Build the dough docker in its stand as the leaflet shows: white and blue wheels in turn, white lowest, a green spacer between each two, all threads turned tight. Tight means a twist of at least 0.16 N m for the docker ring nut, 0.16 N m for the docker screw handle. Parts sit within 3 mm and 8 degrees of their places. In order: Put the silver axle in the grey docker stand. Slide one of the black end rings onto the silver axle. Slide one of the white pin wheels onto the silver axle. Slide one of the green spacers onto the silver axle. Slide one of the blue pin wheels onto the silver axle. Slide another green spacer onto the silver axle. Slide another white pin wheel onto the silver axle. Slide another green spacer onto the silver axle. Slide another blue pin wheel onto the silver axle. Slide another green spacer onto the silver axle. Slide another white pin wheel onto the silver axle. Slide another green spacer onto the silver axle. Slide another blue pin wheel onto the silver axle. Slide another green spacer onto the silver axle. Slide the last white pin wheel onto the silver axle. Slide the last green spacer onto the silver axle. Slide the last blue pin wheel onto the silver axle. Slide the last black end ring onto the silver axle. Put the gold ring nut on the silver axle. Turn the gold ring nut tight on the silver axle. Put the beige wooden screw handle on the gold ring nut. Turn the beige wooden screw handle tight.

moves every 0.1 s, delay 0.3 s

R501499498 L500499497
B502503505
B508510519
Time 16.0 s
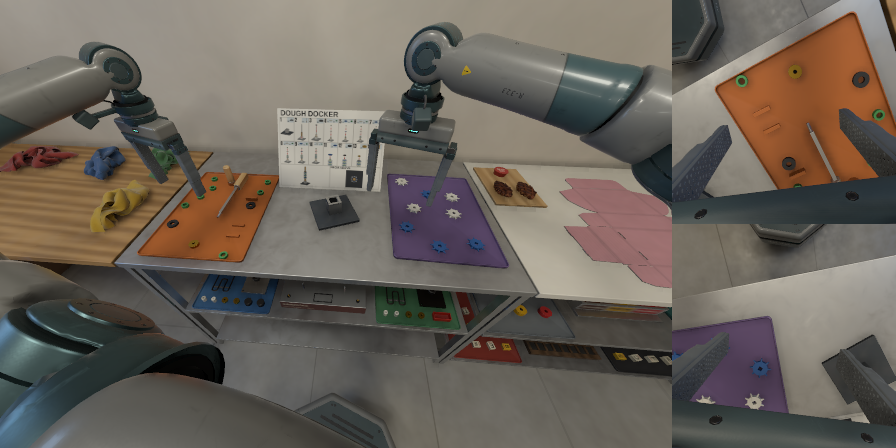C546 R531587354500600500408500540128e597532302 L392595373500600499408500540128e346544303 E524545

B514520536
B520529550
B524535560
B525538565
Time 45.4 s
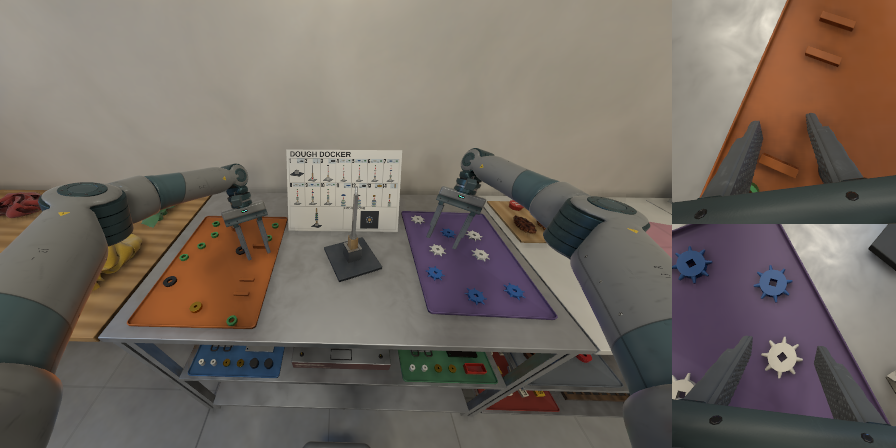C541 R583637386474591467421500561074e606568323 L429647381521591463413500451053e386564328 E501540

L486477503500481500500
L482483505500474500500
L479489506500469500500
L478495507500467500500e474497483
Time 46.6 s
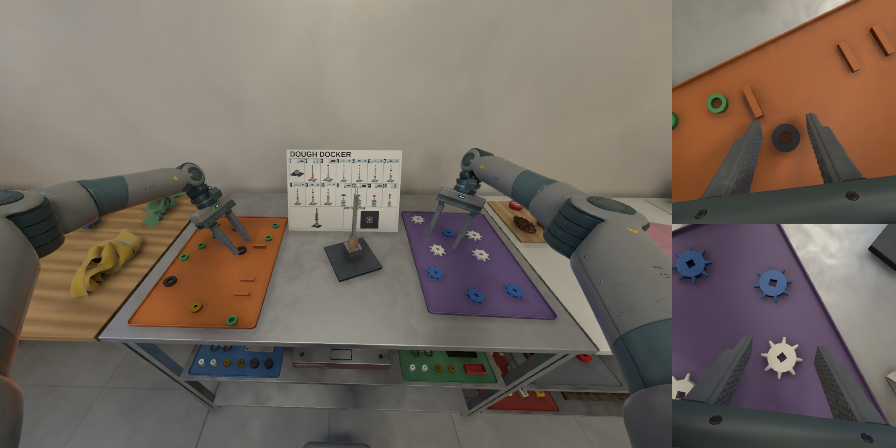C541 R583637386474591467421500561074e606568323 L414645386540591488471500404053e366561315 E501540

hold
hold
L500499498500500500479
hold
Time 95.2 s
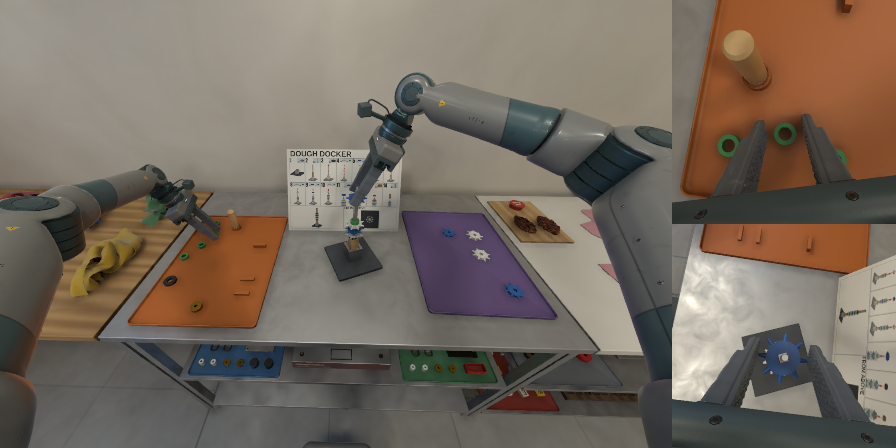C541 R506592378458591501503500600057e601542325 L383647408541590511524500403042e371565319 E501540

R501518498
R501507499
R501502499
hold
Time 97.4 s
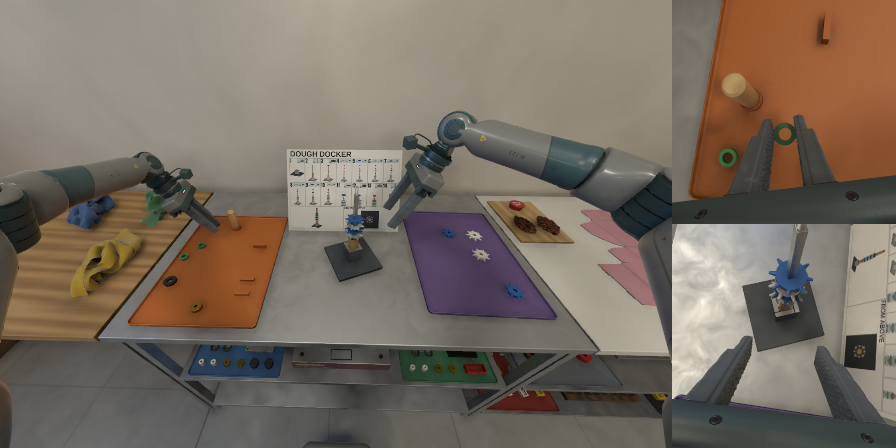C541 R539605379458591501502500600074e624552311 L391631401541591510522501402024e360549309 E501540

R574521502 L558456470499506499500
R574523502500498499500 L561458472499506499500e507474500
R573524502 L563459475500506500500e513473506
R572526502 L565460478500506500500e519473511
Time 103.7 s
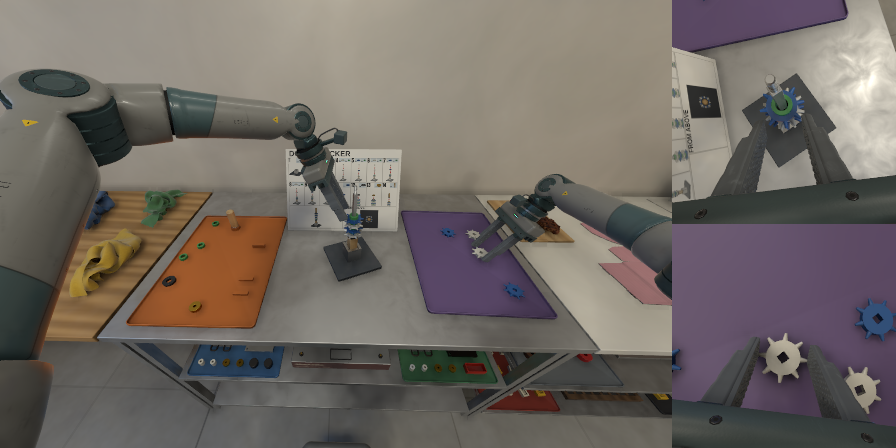C541 R614643381458591499498499600057e637569296 L495601380542590496490500400042e397525328 E501540

R447439497500508501500 L419515507
R442441497500509501500 L420516507500498501500e460517480
R438443497500509501500 L419518506e464516480
R436446497499509501500 L420518506500498501500
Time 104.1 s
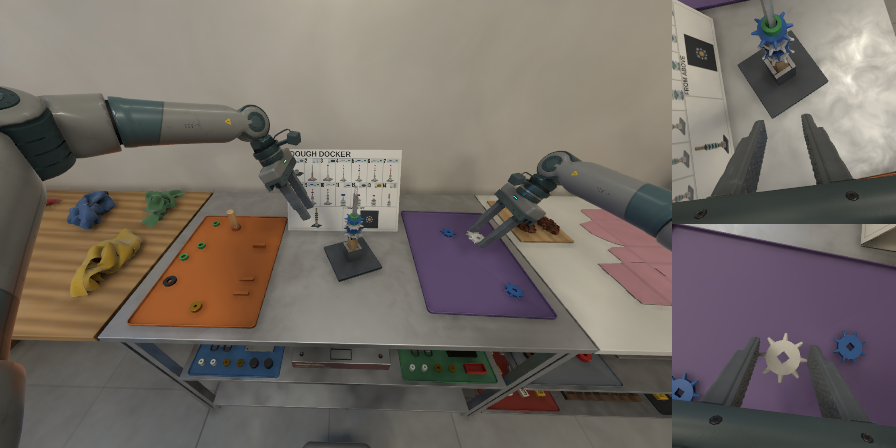C541 R602623381458591503505499600057e640560294 L468604383543590497492500400042e380530321 E501540

R434448497499509501500 L420520506
R434450497500509501500 L421522507500498500500
R432452497500509500500e479475521 L421523507
R432454497500509500500e475472523 L422524506500498501500
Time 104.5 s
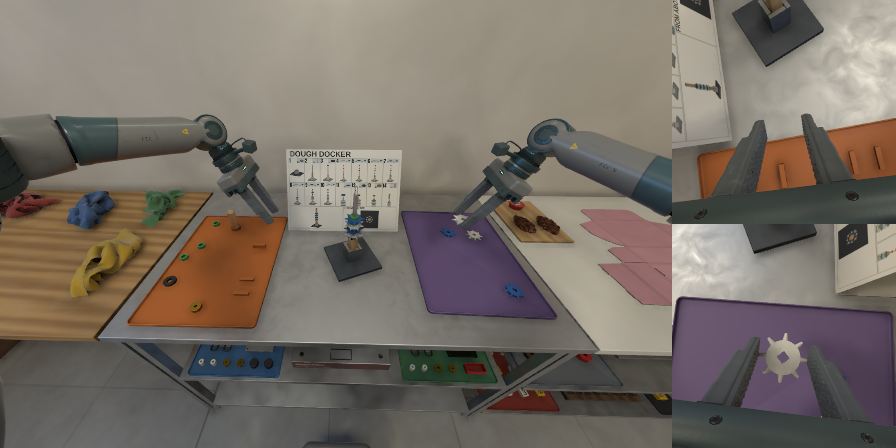C541 R581604381459591507516500599057e638552297 L440610385543590497494500400042e367536314 E501540

R430455497500508501500e471471525 L422524506
R429458497500508501500 L424527506500498501500
R428461497500509501500 L425529506
R426468496500509501500 L431532506e502524503
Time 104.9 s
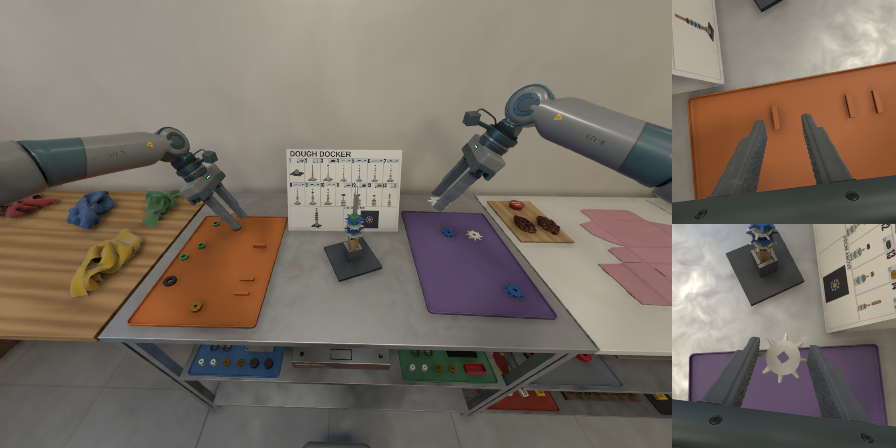C541 R558588380460591512527500596057e630542304 L413619388543590498496500400042e359544308 E501540

R424475496500508501500 L439533505500498501500e506525508
R427485496501506500500 L454530504e509521509
R432494496501504500500 L470524502
R445500497 L484515501
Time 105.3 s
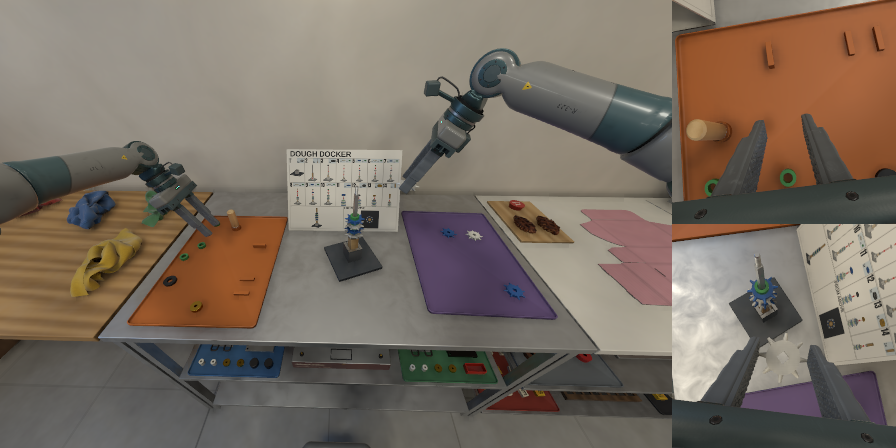C541 R533576380461591515537500593057e618533313 L388629390543590498497500400042e358552308 E501540

R462504497
R478503498 L499501499
hold
R497500498
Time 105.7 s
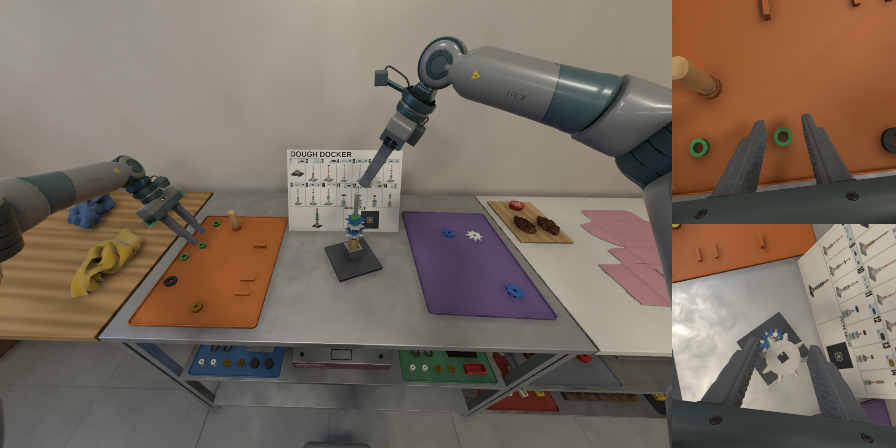C541 R511574379462591518541499591057e605530320 L377638391543590499499499400042e360557309 E501540

hold
hold
hold
hold
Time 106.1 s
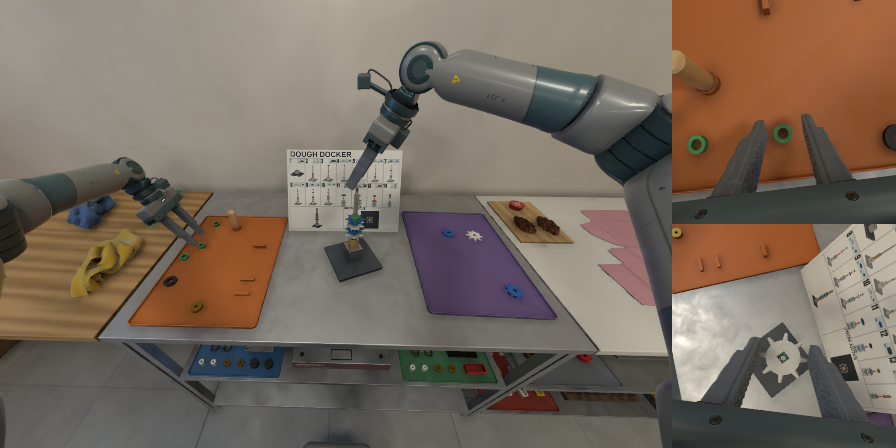C541 R506575379462591518541500591057e603530321 L377638391542591499499500400042e360557309 E501540

hold
R503499499 L503498499
R504500499 L504498499
hold
L503498498
hold
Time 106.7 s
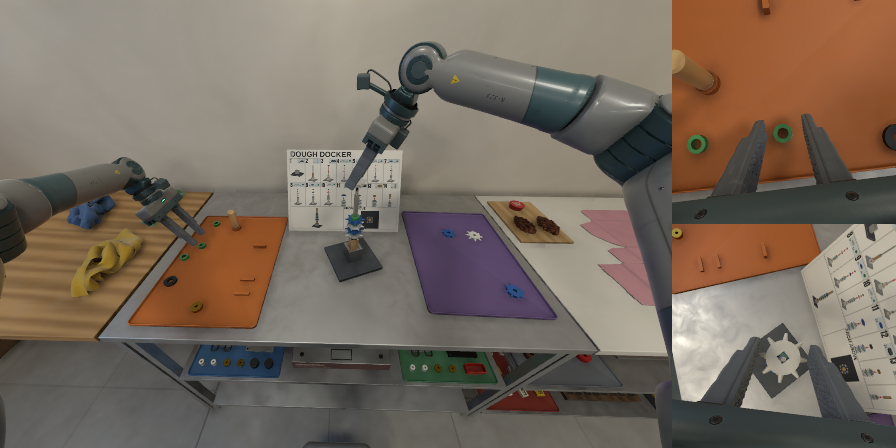C541 R506575379462591518541500591057e603530321 L377638391542591499499500400042e360557309 E501540

L501498498
hold
hold
R501500499 L501501499
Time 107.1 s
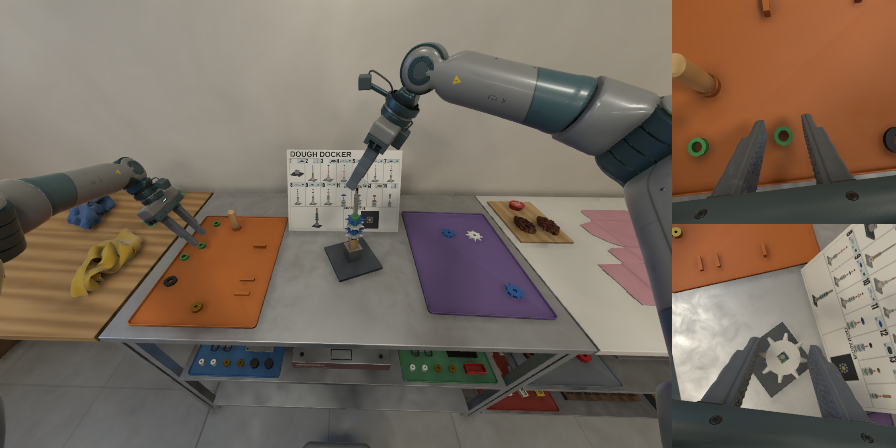C541 R507575379462591518541500591057e603530321 L378638391542591499499500400042e360557309 E501540

R501502499500501500500 L500505500
R501506499 L500512501501500500500
R501511499 L500519502
R501515499 L500521501
R501517499 L501518500500500500500
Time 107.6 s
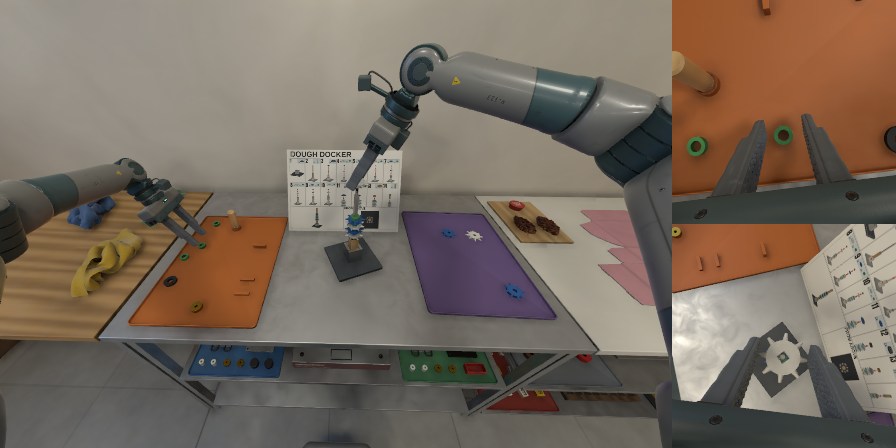C541 R507576379462591518542500591057e603530321 L378640392542591499499500400042e360558310 E501540

R501523499 L501513499
R501532498 L501507499
R501541498e503521503 L501503499
R501547498e503524503
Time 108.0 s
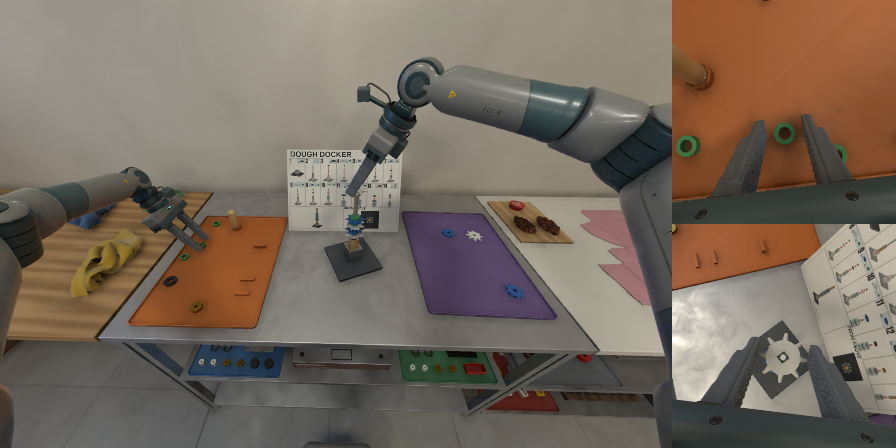C541 R507582379462591518542500591057e604534322 L377647392543590499498500400042e362562311 E501540

R501541499e502522503
R501528499e500517503
R501514499e499509502
hold
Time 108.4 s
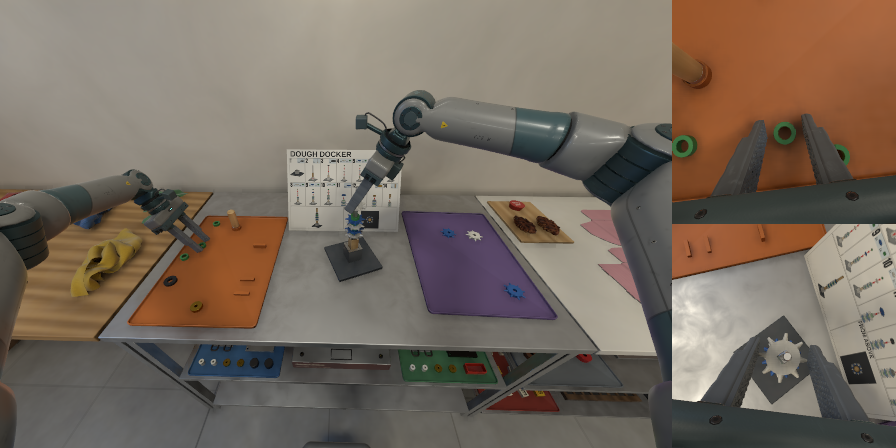C541 R507597379462591518542500591057e605541323 L377647393543591499499500400042e362563312 E501540

hold
hold
R501499499500500500517 L502500498500500500479
hold
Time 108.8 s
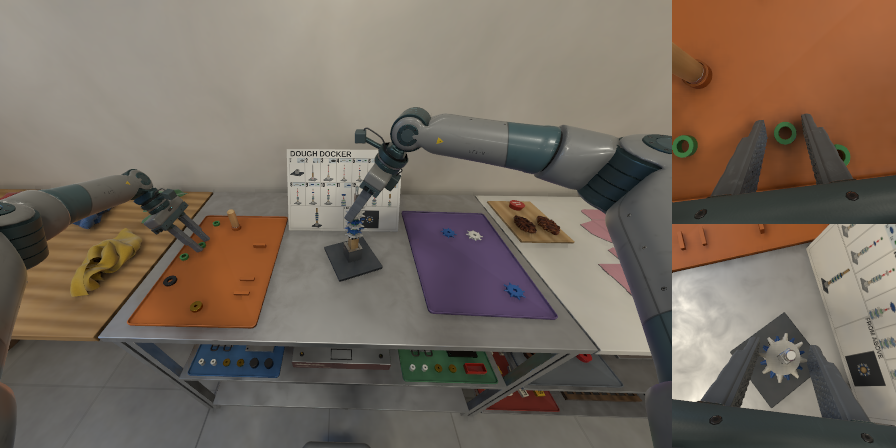C541 R507601379462591518542500591057e606542323 L377647393543591499499500400042e362563312 E501540

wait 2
R502499498
R508498496 L501500498500500500497
R517496494 L502498498
R532495494 L503492498
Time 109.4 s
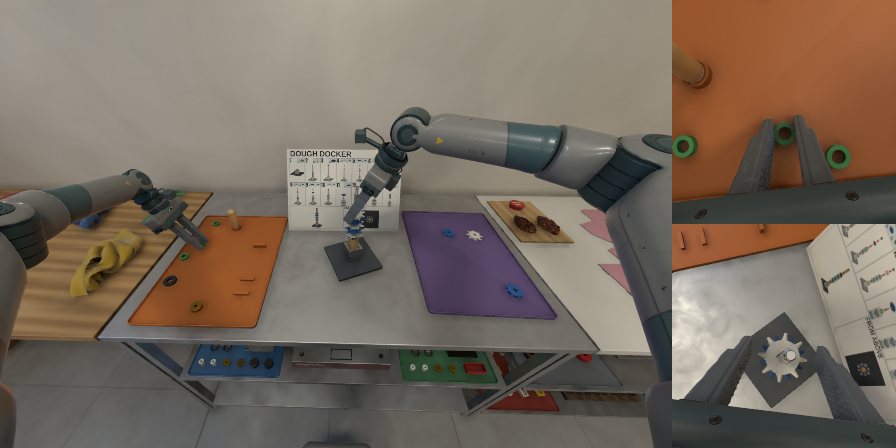C541 R507601379462591518542500591074e606542323 L377647393543590499499500400024e362563311 E501540

R547495495 L506483497
R561499501500499501500 L515468497
R571504507e526510484 L525455496e495472495
R574512515500498500500e533515476 L539446495e495465494
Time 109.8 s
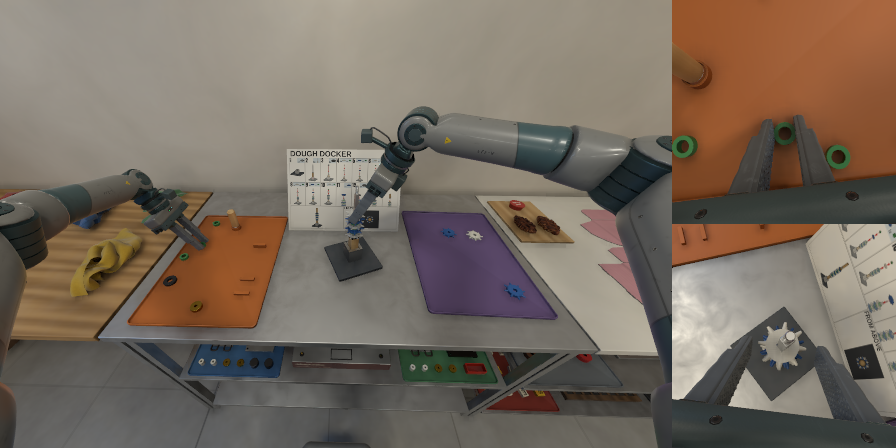C541 R514600377462591518542499591074e613543318 L378646392543590499499500400024e362561311 E501540

R574518522500498500500e527517480 L550443493e497464494
R573523526e521519484 L559445492e501466497
R571526528500498500500e514519489 L564448492
R570527529 L568451492
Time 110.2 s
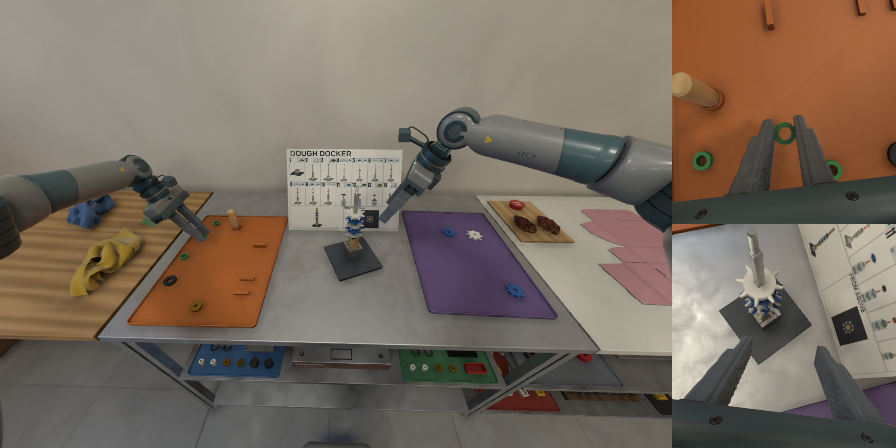C541 R537602381461591517540500591074e626547309 L387631392542591500499500400024e358550308 E501540

R569529530 L570453491
R568530531501499499500 L572455490
R566533531 L572457490e522473513
R564536531501498499500 L573458491
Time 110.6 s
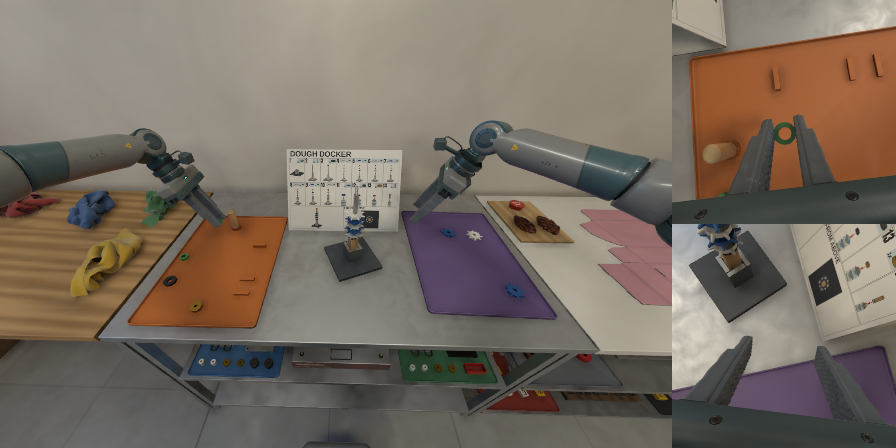C541 R561611391460590516538500592074e630554306 L409614389542591500499500400024e360539308 E501540

R560538530 L573460491
R553539526 L574461491
R543538521500499499500 L575463491e537474519
R529530514 L575464490e541473519
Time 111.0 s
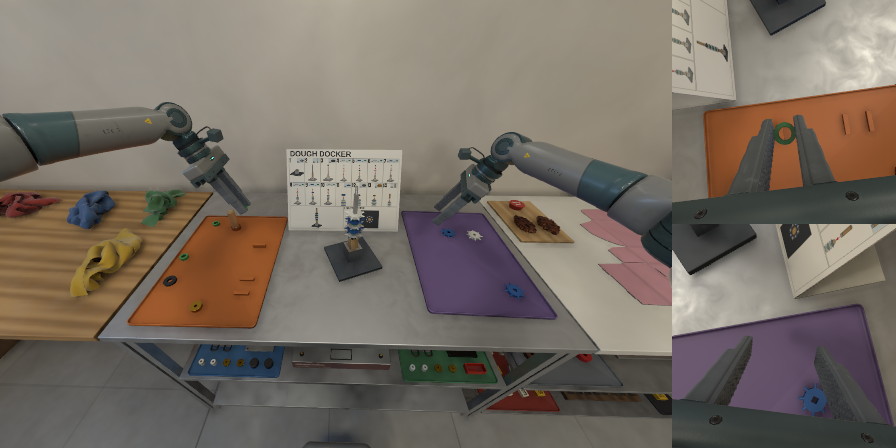C541 R584623402460590515536500593074e627561309 L433600387542591499499500400024e367530312 E501540

R516521508 L576466489e545474519
R507511503 L576467490e548477519
L577470490e552479519
L578473490
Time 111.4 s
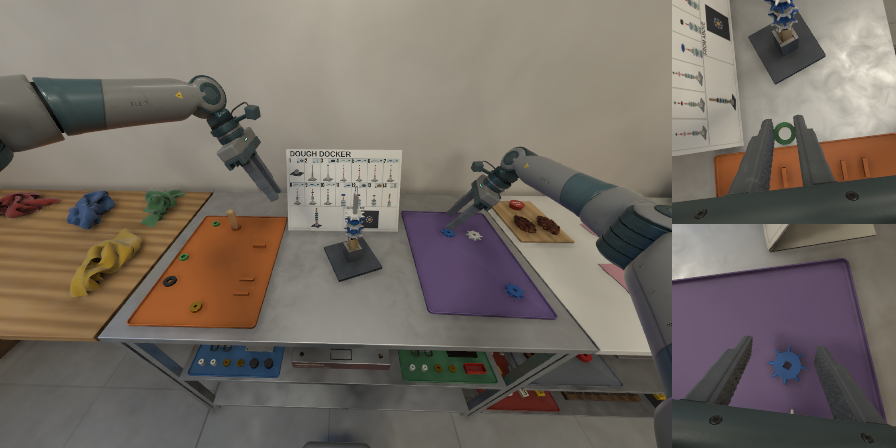C541 R598635409459590514535501594074e619567314 L459587384542591499499500400024e380520317 E501540

L578479490
L573485491
L563490492
L547495493
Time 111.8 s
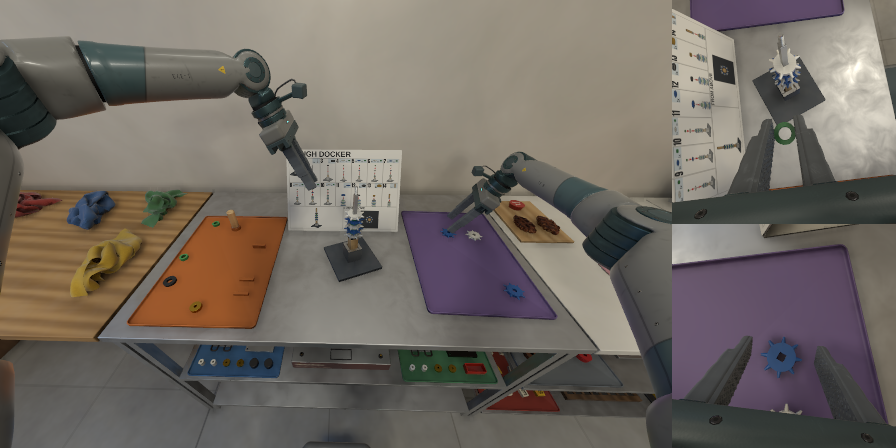C541 R599637410460591515535500594074e618568315 L486578381542591499499500400024e398513323 E501540

L530499495e527498506
L515500497e515499503
L505499498e508501502
hold
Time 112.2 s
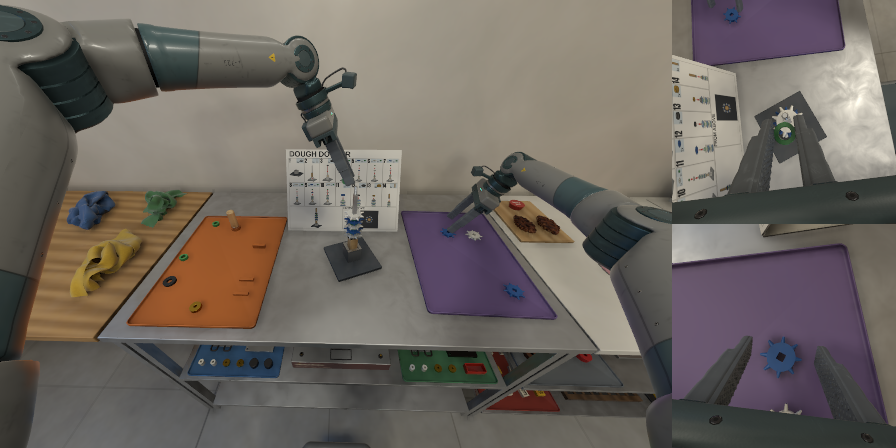C541 R599638410460591515535500594074e618568315 L507575378542591499499499400024e412510326 E501540

hold
hold
hold
hold
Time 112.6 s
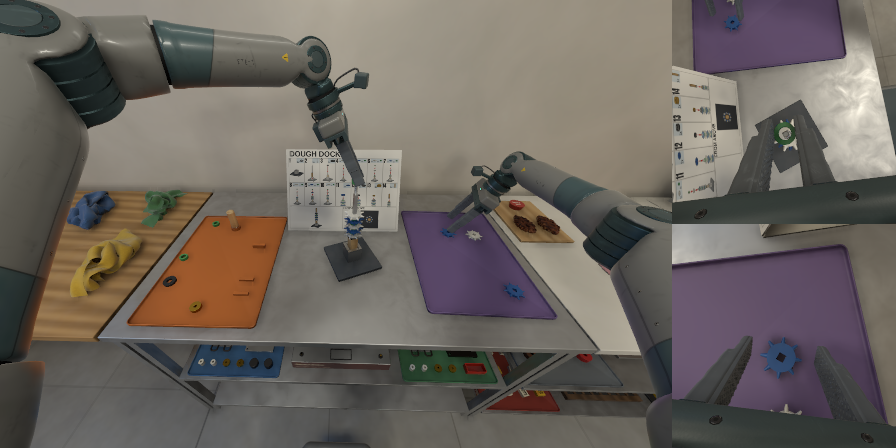C541 R599637410460591515535500594074e618567315 L510574378543590499499500400024e413510326 E501540

hold
R496498498 L497500498
L496500498
hold
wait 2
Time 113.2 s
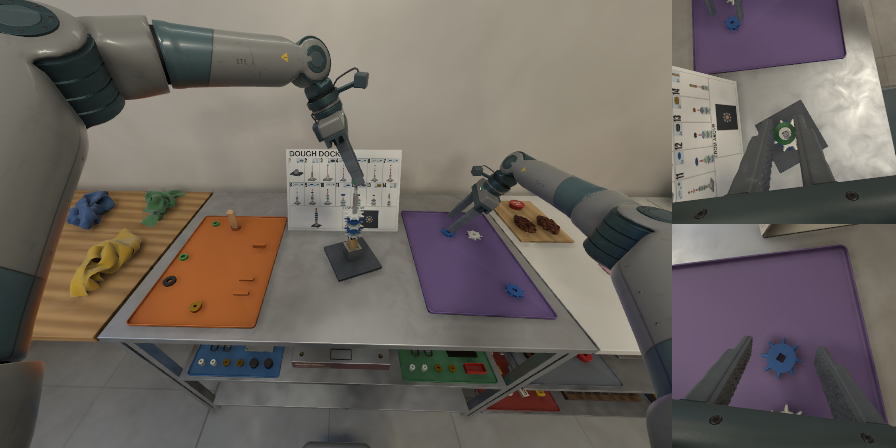C541 R598637410460591515535500594074e618567315 L509575378543590499499500400024e413510326 E501540

hold
R499503498 L499501499
R499508498501501500500 L500503499
R499516498 L500508499
R500520499 L500512499
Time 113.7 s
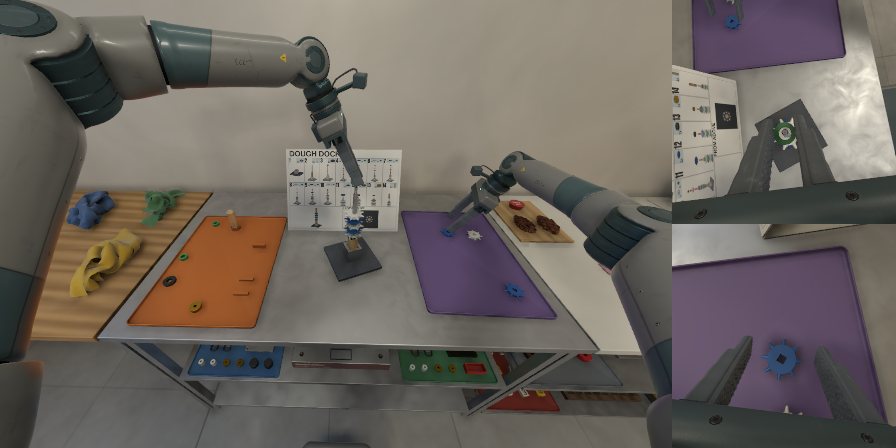C541 R598637410460591515535500594074e618568315 L509575378543590499499500400024e412510326 E501540

R500520499 L499515499501500500500
R499516499 L499518499
R498511498 L498524499
R499505498 L499531498
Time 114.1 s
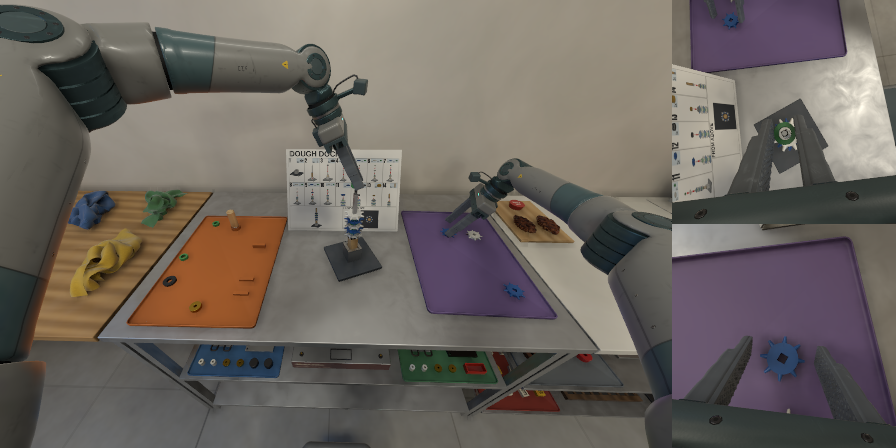C541 R599644410460590516536500593074e618571315 L509579378543590499498500400024e412511327 E501540

L499539498
L499543499e502522510
L499535499e503518508
L499521499
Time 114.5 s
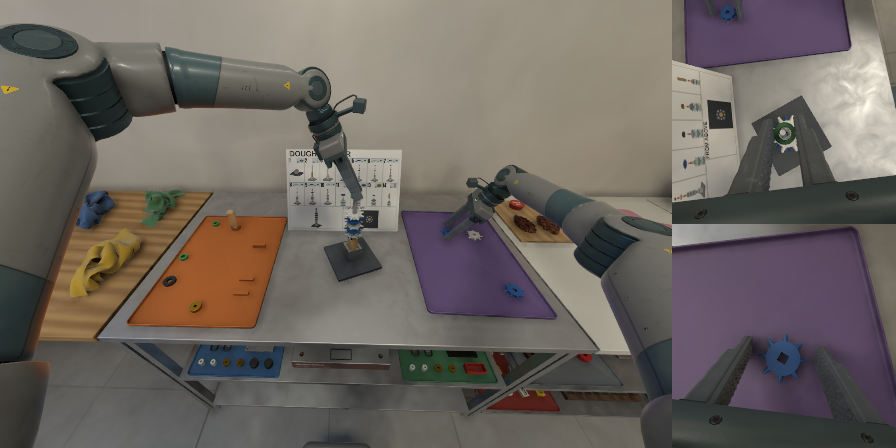C541 R599647410460590516536500593074e617573315 L509589378542591500499501400024e412516329 E501540

hold
L499502498
hold
hold
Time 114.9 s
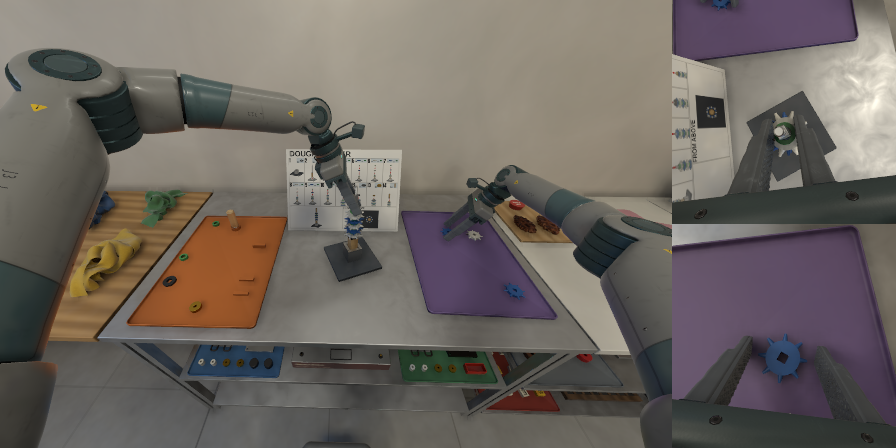C541 R599647410460590516536500593074e617573315 L510599378542591500499500400024e412520331 E501540

R499499498500500500479 L499499499500500500518
hold
hold
hold
L495498499
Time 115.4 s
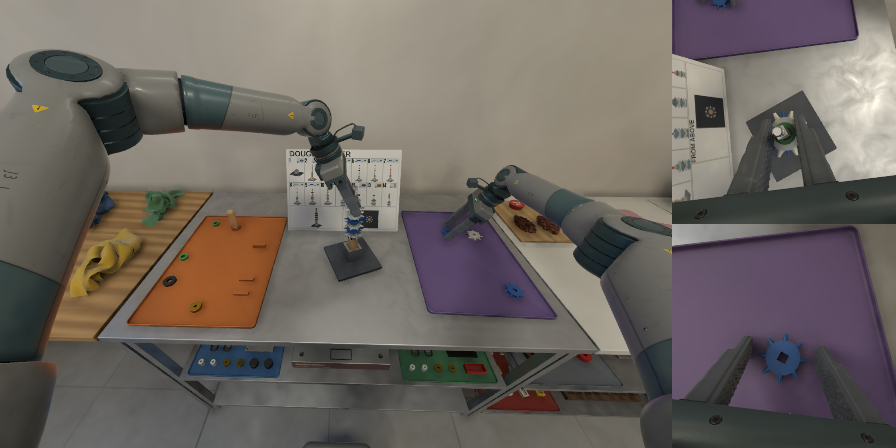C541 R599647410460590515536500593057e617573315 L510599378542591500499500400042e412520331 E501540

R498499499500500500495 L489496499
R498495499 L475494502500499500500
R497489498 L459491505500497500500
R493477497500501499500 L443490510500493500500
R488463495500503499500 L430490514500489500500e453498482
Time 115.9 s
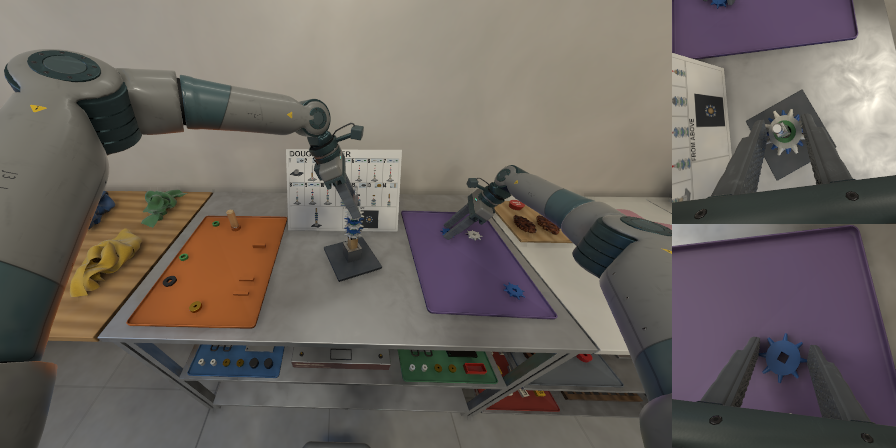C541 R599647410460590515536500593057e617573315 L508598378542591500499500400042e409520330 E501540

R480449492500504500500 L423494519500486500500e452500480
R472441489500506500500 L420497523500483500500e455502480
R463438486500507501500 L420501526500482500500e458507481
R457439485500508501500 L420503527500481500500e462508482
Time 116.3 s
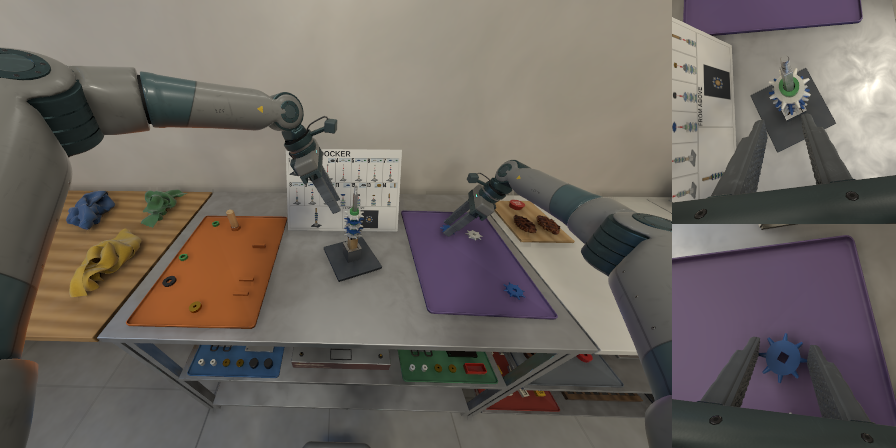C541 R596639409461591516538500593057e622567312 L488595382542591504508500400042e393519324 E501540

R452441483500508501500 L419505528500481500500e466510483
R449443482500508501500e502468497 L419507528500481500500e471511486
R447445481500509500500 L420509528500481500500
R446447481500509501500 L421510528500481501500
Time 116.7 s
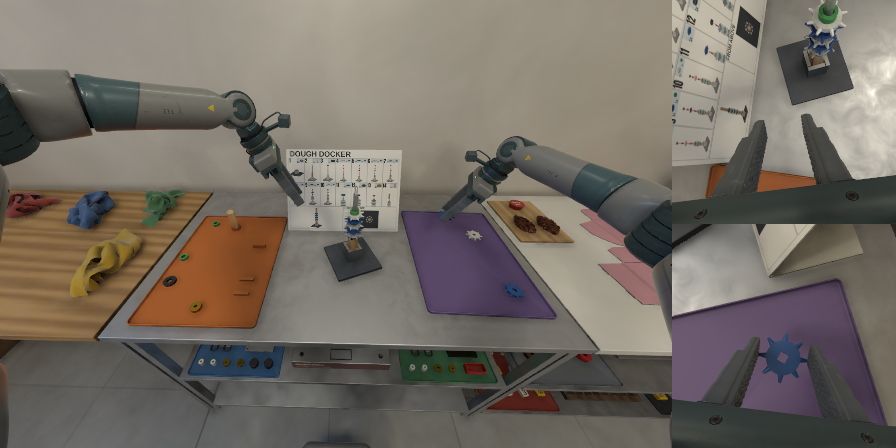C541 R584619405463591520546499589057e628557307 L461596392541590513529500404042e378521317 E501540

R444449480499509501500 L421512529500481501500
R444451480499508501500 L421514529500481501500
R442453480499508500500 L422518529500481501500e490517497
R441455480500509500500 L423520528501481500500e493518501
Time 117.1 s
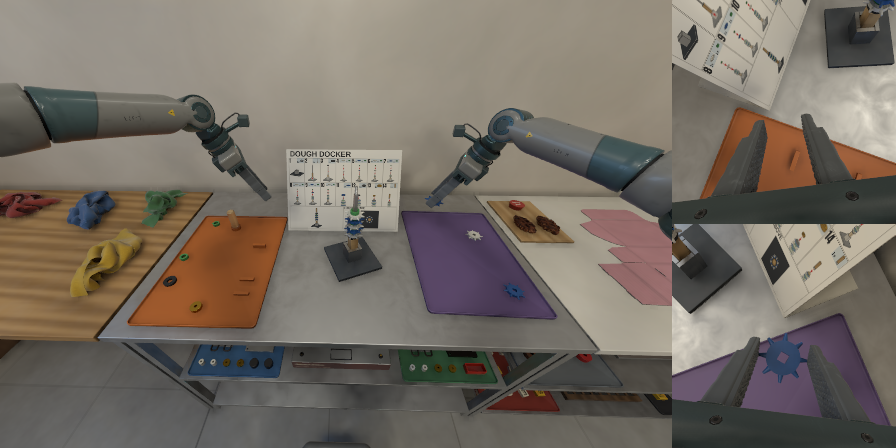C541 R566600399465590524555499583057e628546307 L434599402538590521550500413042e369526312 E501540

R439457479500509500500 L425524528501481500500
R438461477500509501500 L426529527501481501500
R437467477500508501500 L433537525500482501500
R435476477500507501500e464473517 L441546522500483501500
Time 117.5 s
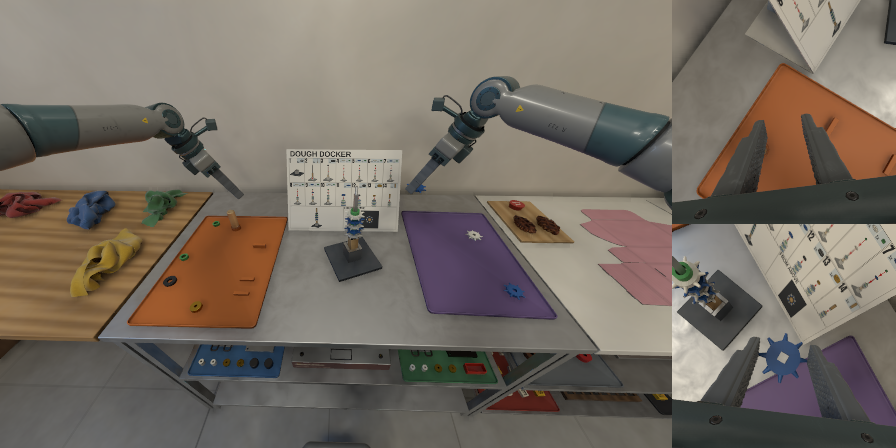C541 R546584393468591527564499577057e621535310 L407606412532590528568499426042e365532311 E501540

R436485477500506500500 L454553518500486501500
R440495478500504500500 L467556512501489501500
R451501481 L481550507
R466504486 L492538503
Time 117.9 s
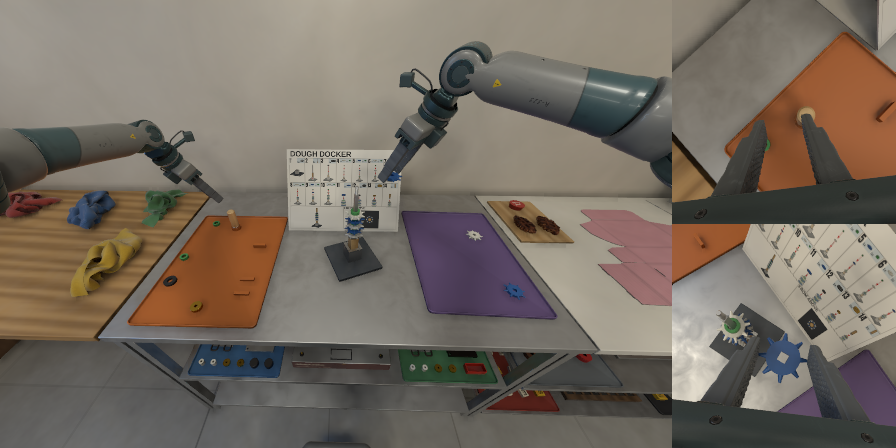C541 R524574386470590530571500570057e610526315 L384619421526591534581499442042e367543314 E501540

R480503491 L499523501
hold
hold
hold
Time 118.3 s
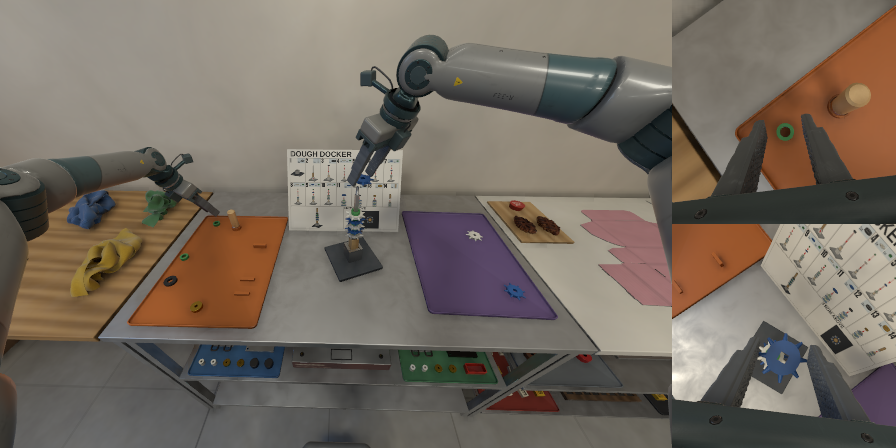C541 R508574380472591531573499568057e603523319 L377636424523591536585499448042e369553317 E501540

L501499498
hold
hold
hold
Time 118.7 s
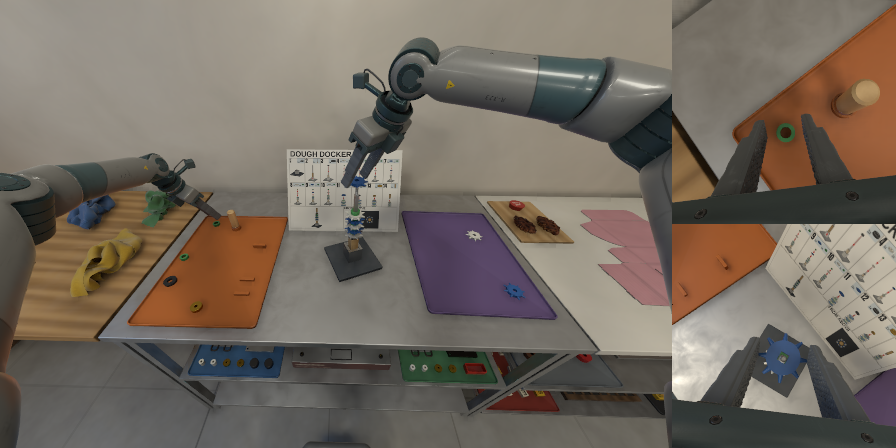C541 R506575379471590531573500568057e602523320 L377638424522590536586500448042e368554317 E501540

R502500499 L502497498
R503500499 L504497498
R503500499
hold
R502499499
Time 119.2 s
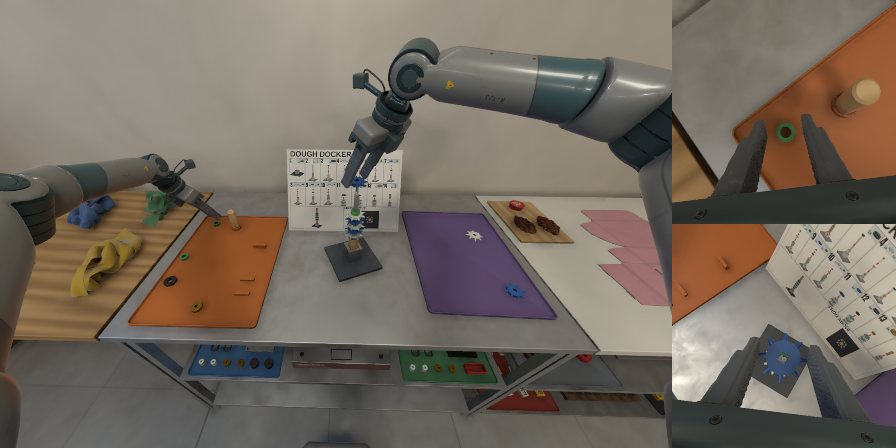C541 R506575379471591531573500568057e602523320 L377638424522590536586500448042e368553317 E501540

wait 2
R502501499500501500500 L501502499500499500500
R502503499 L501508500
R502508499 L500515501
R501512499 L500520501
